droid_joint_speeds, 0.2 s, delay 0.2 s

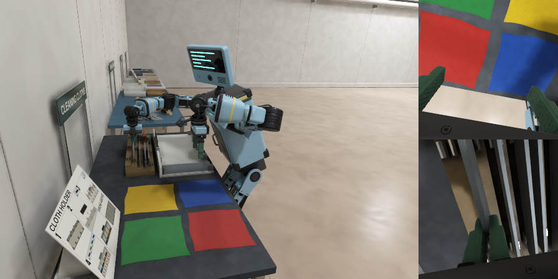R joints 116 10 -100 55 -81 85 -46, 624 -87 139, 0 0 -100, -100 -1 0, 5. L joints 46 110 -8 112 114 -99 18, 329 500 311, 0 0 -100, 0 -100 0, 110. Torso joints 445. Base. Camera 547 1519 743, -24 -91 -34, -97 24 4

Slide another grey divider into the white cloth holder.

[0.18, 0.30, 0.04, 0.76, 0.06, 0.03, 0.99, 1.00, 0.00, 0.00, 0.00, 0.00, 0.00, 0.00, 0.00, 0.00, 0.000, 0.000, 0.000, 0.00]
